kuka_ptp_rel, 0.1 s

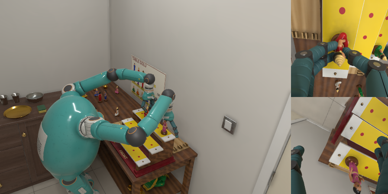R joints 104 101 -63 101 111 -108 -93, 402 -418 1139, 1 0 -100, -53 85 -1, 126, tips 0 -75 145, 12 75 146, -12 74 146. L joints 132 16 -81 55 -64 96 -109, 467 -131 1114, 0 0 -100, -100 -5 0, 6, tips 0 12 145, 12 -10 146, -12 -11 146. Torso joints 454. Base. Camera -300 -1257 1907, 49 74 -45, 85 -53 5

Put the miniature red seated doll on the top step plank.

L: PTP_REL {A1 -0.27, A2 -0.13, A3 -0.10, A4 0.06, A5 -0.17, A6 -0.28, A7 0.03}
L: GRIP(0.0)
